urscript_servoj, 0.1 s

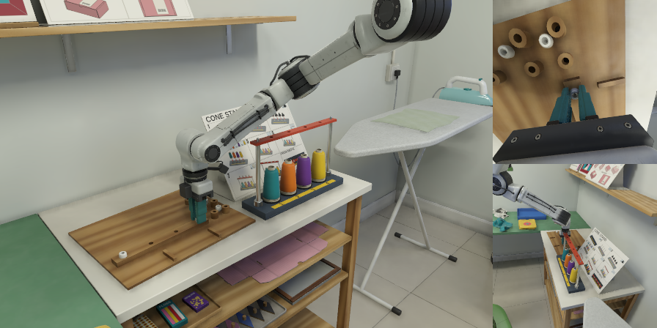R joints 36 65 -117 90 62 -66 -5, 824 62 835, 0 0 -100, -94 33 0, 18. Torso joints 583. Base. Camera 218 852 1396, 45 -81 -38, -88 -48 -2
servoj([0.6284, 1.1304, -2.0393, 1.5660, 1.0903, -1.1451, -0.0827])
rq_move(207)
set_torso([0.583])
set_base([0.000, 0.000, 0.0000])

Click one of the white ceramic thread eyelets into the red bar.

servoj([0.6427, 1.1522, -2.0252, 1.6094, 1.0996, -1.1728, -0.0711])
rq_move(254)
set_base([0.000, 0.000, -0.0001])
